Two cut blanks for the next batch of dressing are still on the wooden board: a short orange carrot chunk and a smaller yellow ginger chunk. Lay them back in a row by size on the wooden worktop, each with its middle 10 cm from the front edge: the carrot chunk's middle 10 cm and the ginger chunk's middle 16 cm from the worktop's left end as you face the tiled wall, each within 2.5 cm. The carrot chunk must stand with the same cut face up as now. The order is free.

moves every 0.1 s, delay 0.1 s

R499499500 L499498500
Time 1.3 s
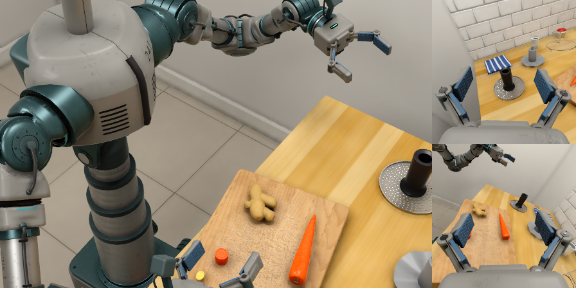C547 R507682363551508586580459456096e423729343 L579679472558507419420522445096e515731563

B497498499
L499499501 B488492497
B477484493
B467477490
R491498497 B458471488
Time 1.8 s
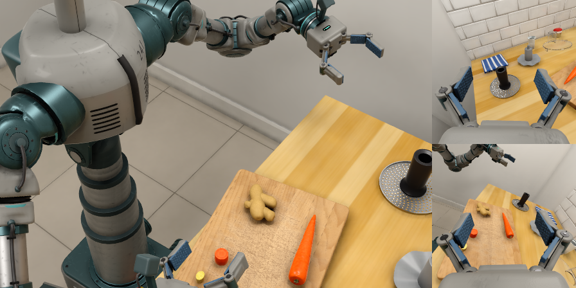C547 R499682363552509585580460456096e416729343 L572680471556507418419521446096e511731562

B452467486
B449466485
B450468485
B453470486
B459474488
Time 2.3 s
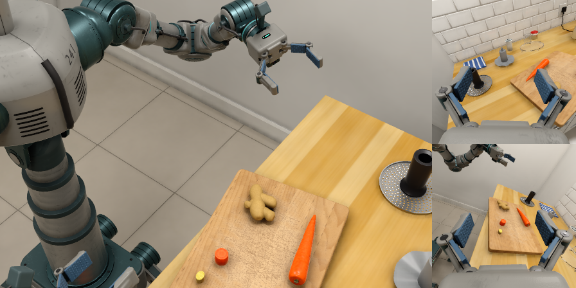C547 R459682357556508582577459451096e379729343 L539679461552507415416522450096e485731557

B468479490
B478486493
B490493497
hold
L504501503
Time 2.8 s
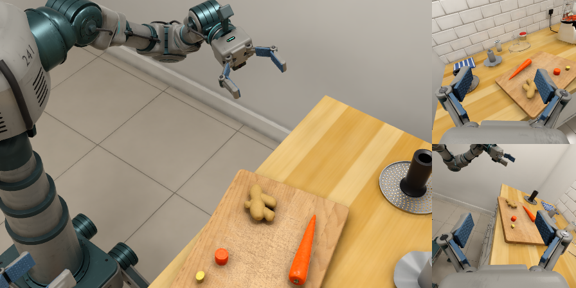C547 R441682356559508581576459449096e358729345 L523678458550507414415522452096e470731555

hold
hold
hold
hold
hold
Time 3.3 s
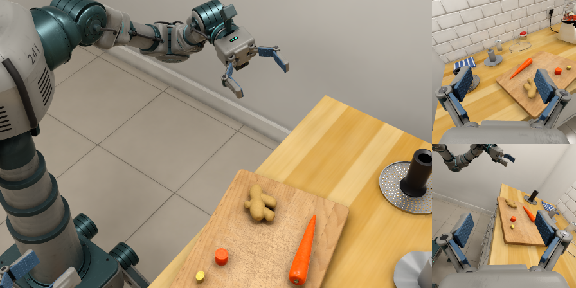C547 R443682357559508581576459449096e358729345 L525679458550507414415522453096e470731555

hold
hold
L495502493501501501500
L491507484502501502500
L487512474504502503500
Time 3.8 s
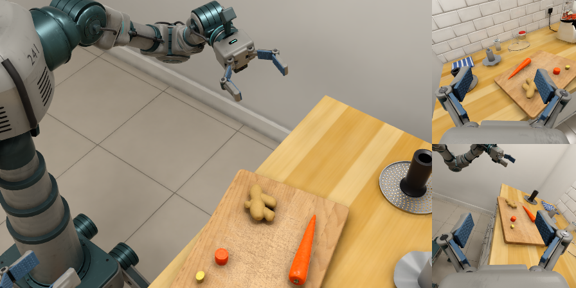C547 R443682357558508581576459449096e358729344 L524680456549509413414521453096e471731554

L483517465506504505497
L481520459508506507500
L480521457510506509482
L479522457511507510500
L480523457511507510475
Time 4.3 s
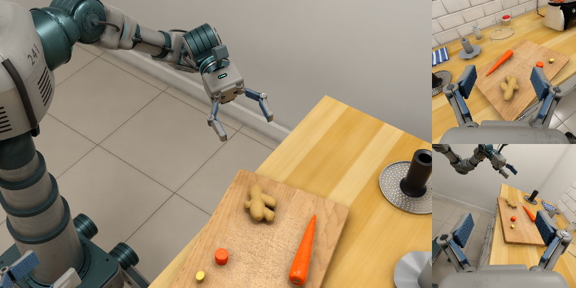C547 R443682357558508581576459449096e358729345 L515691435540527412408516463079e481729543

L480523457511507510500
L481524457512507509481
L482525458511507509500
L484525459509506508497
L487525462507505506500
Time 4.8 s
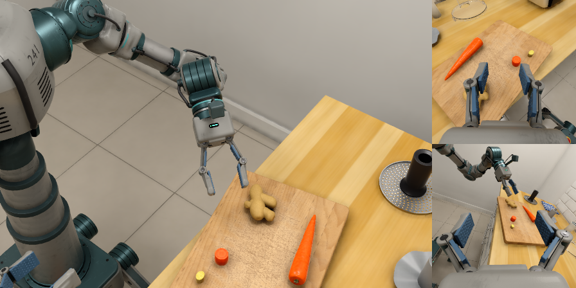C547 R443682357558508581576459449096e358729345 L507705411522549416403504477050e491729520

L490524465505504504500
L494520474
L497515483501501501500
L499507493500500501500
L500501499
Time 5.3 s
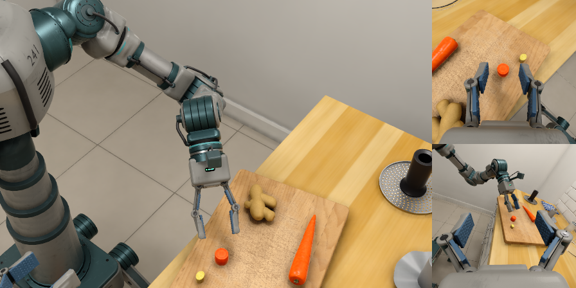C547 R443682357558508581576459449096e358729345 L504716396516556419402500481050e490732505

hold
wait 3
L499497503
hold
hold
hold
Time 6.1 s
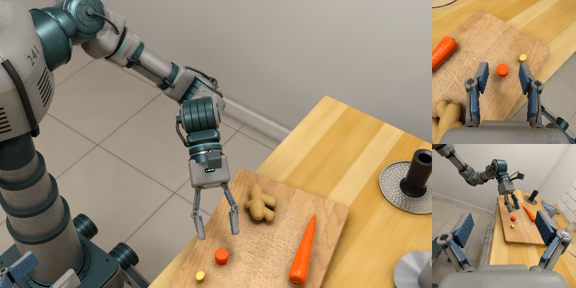C547 R443682357558508581576459449096e358729345 L503716397516556418402500481050e490732505

L502506496
L503514490
L503519488
L502519489
L501514493
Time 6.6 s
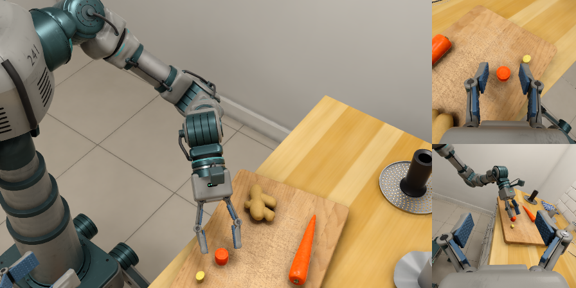C547 R443682357558508581576459449096e358729345 L505723392516556418402500481050e488734504

L501509496
hold
L500500501
hold
L499499502500500500460
L499499502500500500460
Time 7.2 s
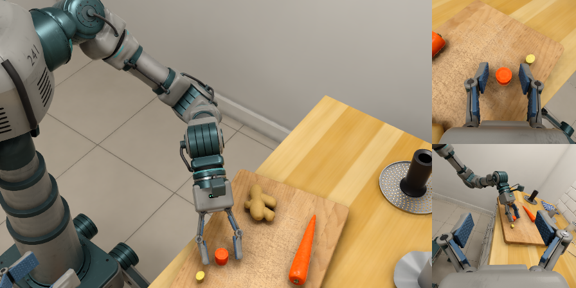C547 R443682357558508581576459449096e358729345 L505727390516556418402500481050e487736503

L500498501500500500460
L500498501500500500462
hold
hold
L500493502
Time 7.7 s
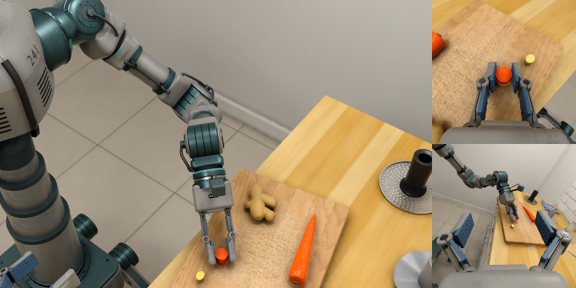C547 R443682357558508581576459449096e358729345 L505727390516556419402500481024e487736503

L501484502
L502477504
L503475506
L503481506
L502489503
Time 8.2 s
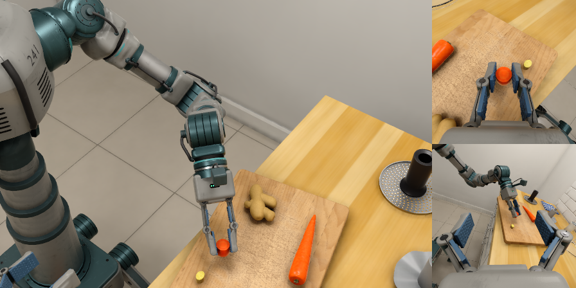C547 R443682357558508581576459449096e358729345 L506719391516556419402500481024e490732501

hold
hold
hold
L506496509500498500500
L513493518500496500500
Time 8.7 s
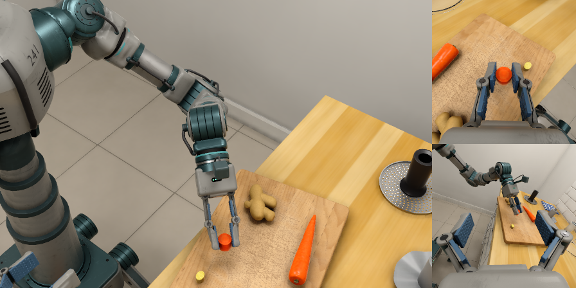C547 R443682357558508581576459449096e358729345 L507717392516556418402500481024e491731501

L522491529499493500500
L530490538499490500500
L534491544500487500500
L536492544500485500500
L537494545500483500500
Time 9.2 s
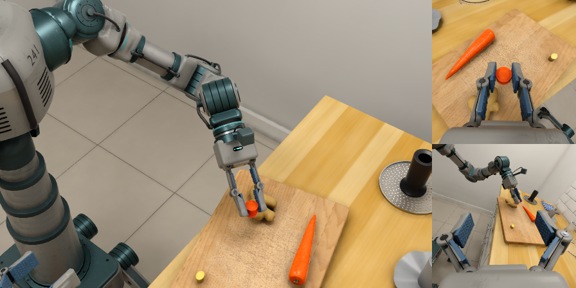C547 R443682357558508581576459449096e358729345 L521713410530555422407500464024e492729514

L536496546500481500500
L536498545500480499500
L536499544500480499500
L535500545500480500500
L535502545500480500500
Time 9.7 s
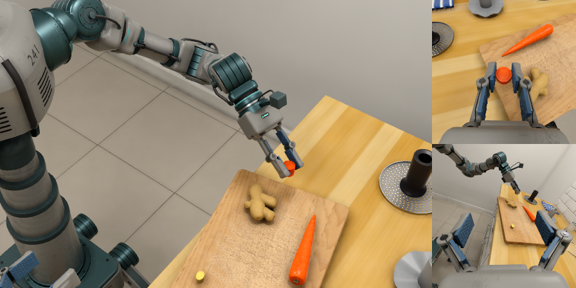C547 R443682357558508581576459449096e358729345 L540711434555555437425500434024e490727530

L535503545500480500500
L535504545500480500500e493501513
L535507546500481500500e493502511
L535509546500483499500
L535513545501484499500
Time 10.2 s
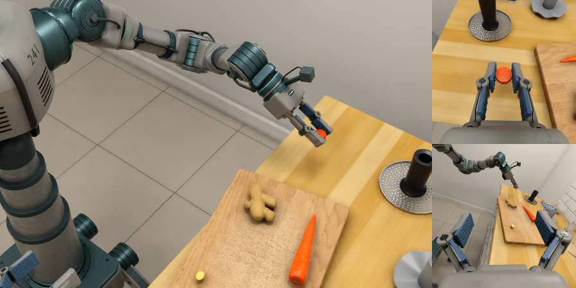C547 R443682357558508581576459449096e358729345 L559714459573555459452499413024e486726539

L533516543501486500500
L529523538500490500500
L523528531500493500500
L514527520
L506524510
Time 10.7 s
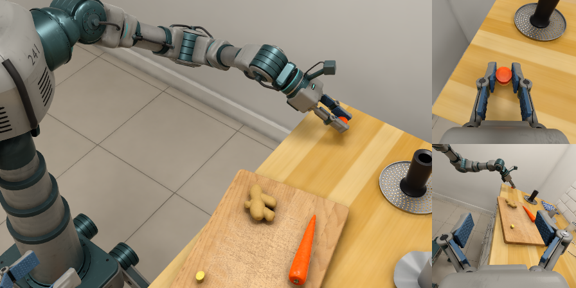C547 R443682357558508581576459449096e358729345 L574726478580555474469500405024e482727546

L501517503
L499510501
L498504500
hold
hold
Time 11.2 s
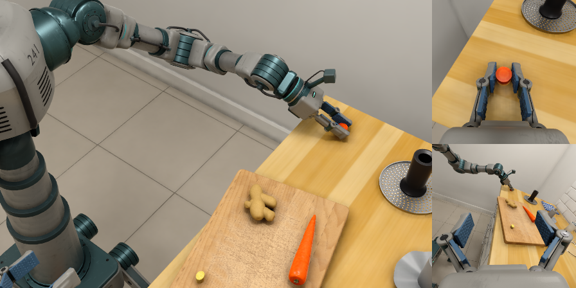C547 R443682357558508581576459449096e358729344 L575732480580554474469500405024e479729547

L499502500500500501522
hold
L499501500500500500500
hold
L498498500
L496490500
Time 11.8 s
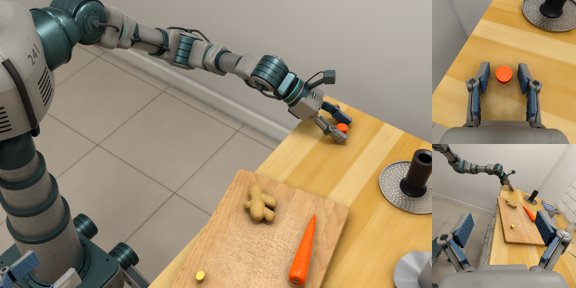C547 R443682357558508581576459449096e358729345 L575733480580554474469500405046e478729547

L492479499
L483468493500502500500
L474464483500505500500
L467469473500508500500
L463477465500510500500
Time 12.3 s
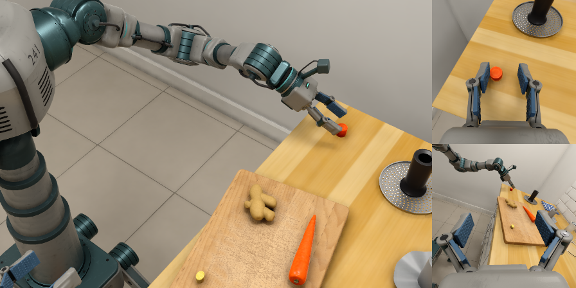C547 R443682357558508581576459449096e358729345 L568722476579554471466500406046e481726548

L461483460500513500500
L461488457500515500500
L461491457500516501500
L460493456500517501497
L460495456500518500500
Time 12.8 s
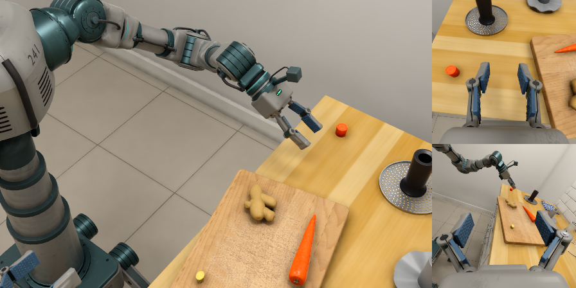C547 R443682357558508581576459449096e358729345 L549714455570555454445501417046e485727542

L460496455499519500500
L461497455499519500500
L461498455500519500500
L461500455500519500500
L461501455500519500500
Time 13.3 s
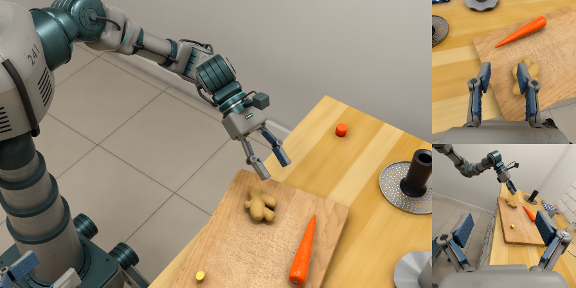C547 R443682357558508581576459449096e358729345 L529713431551555434421501439043e488729530

L461502455500518500500
L461503455500517500500
L462505456500516501500
L463505457499514501500
L465505458499512500500
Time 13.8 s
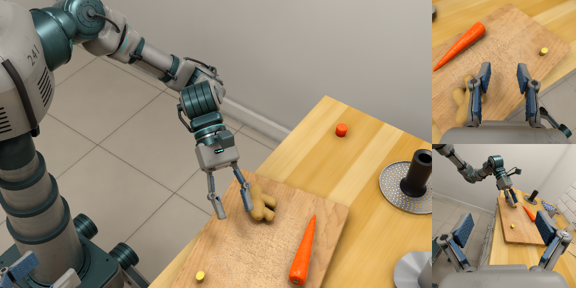C547 R443682357558508581576459449096e358729345 L509716406528556422406501467043e490732512

L468506461500510500500
L475505470500506500500
L483503480
L491501490
hold
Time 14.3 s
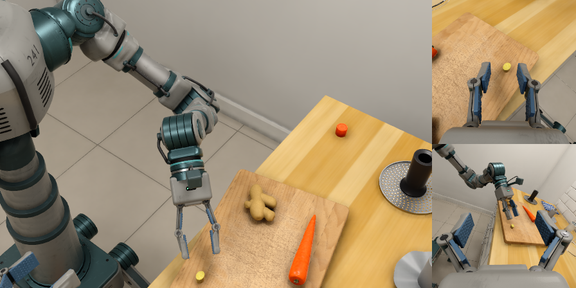C547 R443682356558508581576459449096e358729345 L495719387517556419402500480043e488734496

hold
hold
L501504497
L502510492
L502515490
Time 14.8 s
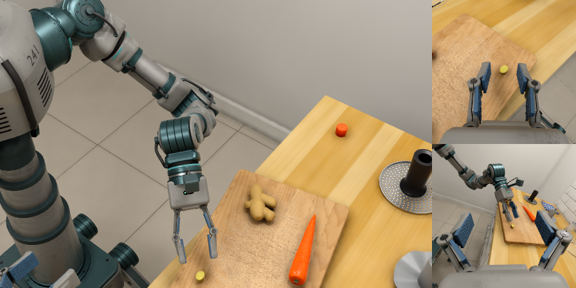C547 R443682357558508581576459449096e358729345 L495720385517555418402500480043e487735495

L502515491
L501511494
L500506497
L500503500
hold
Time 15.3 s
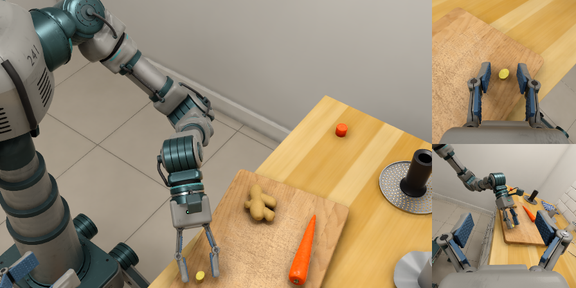C547 R443682357558508581576459449096e358729345 L496727381517556419402500480043e485737494

hold
L500498501500500500460
L500498501500500500460
L499498501499500500460
L499498502499500500471
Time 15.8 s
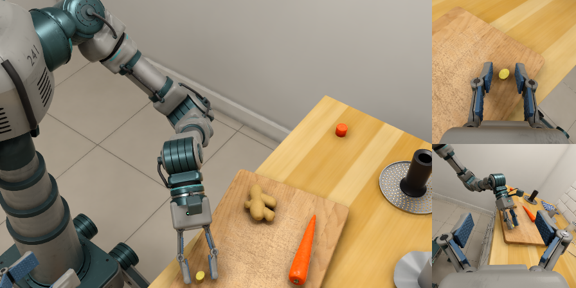C547 R443682357558508581576459449096e358729345 L496728381517556419402500480029e485737494

hold
hold
L500497501
L501489501
L501480502
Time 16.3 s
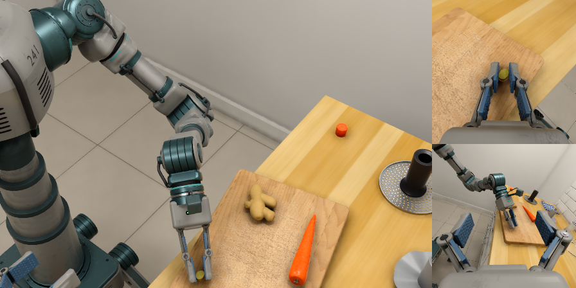C547 R443682357558508581576459449096e358729345 L496727381517555418402500480016e485737494

L502476505
L503477506
L503485505
hold
hold
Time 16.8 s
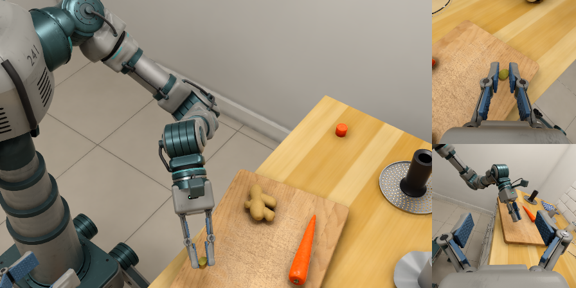C547 R443682357558508581576459449096e358729345 L497718382516555418402500480016e488733492

hold
L506496508500499500500
L513493517500497500500
L522490528500494500500
L530489537500491500500
L534490542500489500500
